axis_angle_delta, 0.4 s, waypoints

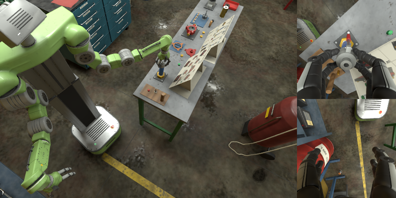R 434 -377 215, 0 0 -100, 0 100 0, 126, tips 18 -74 147, 18 74 147, -18 74 147, -18 -74 147. L 322 694 171, 0 0 -100, 48 88 0, 31, tips 20 22 146, 18 -25 146, -18 -24 145, -18 22 145. Base. Camera 794 -93 1261, -28 37 -88, 76 65 3

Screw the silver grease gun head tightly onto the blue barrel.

right position: 0.0 0.0 0.0; rotation: 1.00 -0.02 0.02 0.1
left position: 0.0 0.0 1.4; rotation: 0.09 -0.58 0.81 0.6; gripper: 4.1; thumb: -0.1 0.7 0.0; index: 0.0 -0.7 0.0; middle: 0.0 -0.7 0.0; ring: 0.0 0.8 0.0
base: 0.0 0.0 0.0
